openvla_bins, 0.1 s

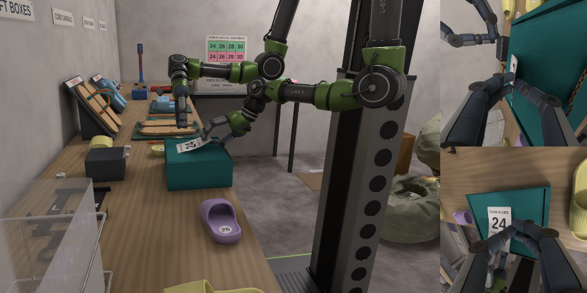R -128 -78 1054, 6 99 -10, -18 11 98, 0, tips 0 -4 145, 12 6 146, -12 5 146. L -45 -28 1013, -91 41 -1, 37 83 42, 0, tips 0 7 145, 12 -6 147, -12 -6 146. Base. Camera 428, 2 -95 -33

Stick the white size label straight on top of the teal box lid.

130 132 123 128 128 128 1 128 128 128 128 128 128 128 128 128 128 130 129 130 132 116 1 128 128 128 128 128 128 128 128 128 128 128 128
